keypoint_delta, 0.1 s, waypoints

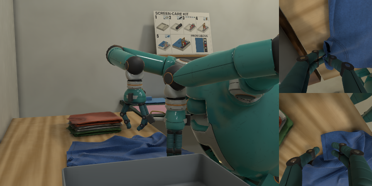R -19 298 1177, 0 100 0, 92 0 -40, 30, tips 0 -24 146, 12 24 147, -12 23 147. L 101 314 853, 0 100 0, 17 1 98, 0, tips 0 5 147, 12 -7 147, -12 -7 147. Base. Camera 357, 0 14 99, 100 0 0

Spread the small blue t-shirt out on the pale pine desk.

R498523499503500497495500502t500500499i500499500m500500499 L500499500500501500500501500t500480489i500515493m500515493 B500499500
